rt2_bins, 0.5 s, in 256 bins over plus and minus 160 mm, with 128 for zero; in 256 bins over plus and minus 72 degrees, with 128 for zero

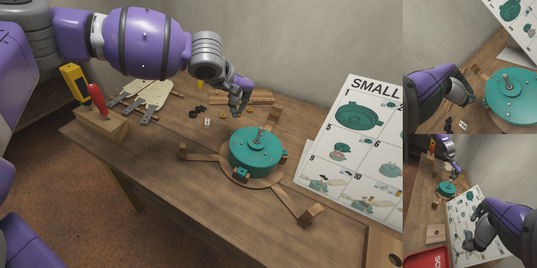R 463 -332 322, 0 0 -100, 61 79 0, 16, tips 17 25 106, 17 69 108, 6 44 74, -10 40 66. L 577 183 130, 5 -1 -100, -95 30 -5, 0, tips 16 -36 125, 16 -57 126, 7 -44 68, -10 -41 60. Base. Head 32 47. Camera 161 43 492, 58 36 -73, 53 -85 0

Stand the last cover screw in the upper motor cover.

0 128 128 128 128 128 128 212 128 128 128 128 128 128 128 128 128 128 128 128 90 126 126 128 129 92 255 127 128 128 128 128 128 128 128 128 128 128 128 128 128 128 128 128
